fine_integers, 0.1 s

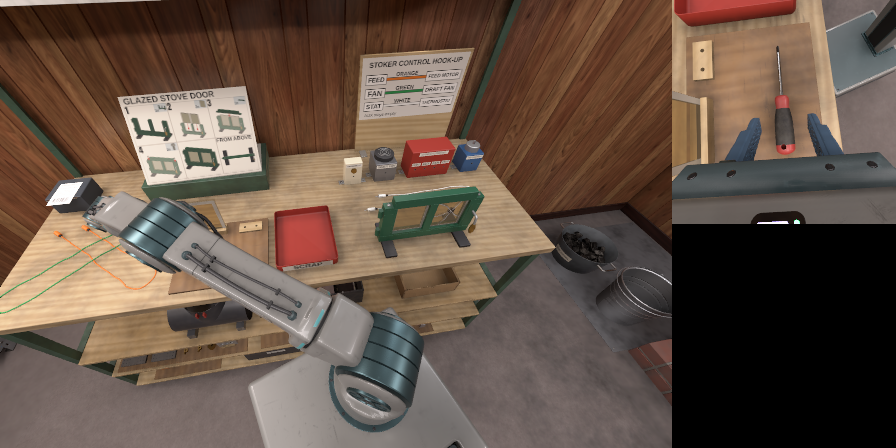R 591 277 104, -16 -48 -86, -94 33 -1, 56. Base. Head -28 50. Camera -10 113 778, 57 -30 -77, -47 -88 0
59077,27730,10418,15448,-21925,4264,5630,0,0,0,-4894,8720

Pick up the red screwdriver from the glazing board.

59754,28661,6057,15438,-21922,4262,5631,2,0,2,-4890,8720
